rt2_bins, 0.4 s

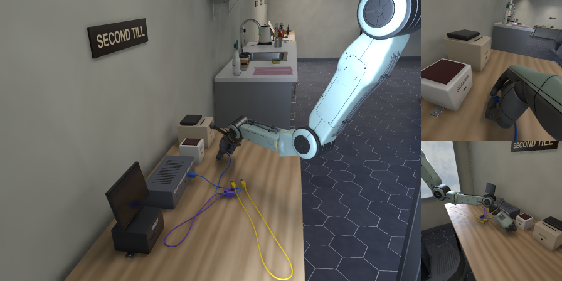R 623 -441 20, 47 0 -88, 2 -100 1, 2, tips 20 41 130, 24 71 132, 8 54 75, -14 52 66. Base. Camera 228 865 668, 29 -88 -38, -96 -29 -5

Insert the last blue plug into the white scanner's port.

0 118 127 118 128 128 128 255 128 128 128 128 128 128 128 128 128 128 128 128 128 128 128
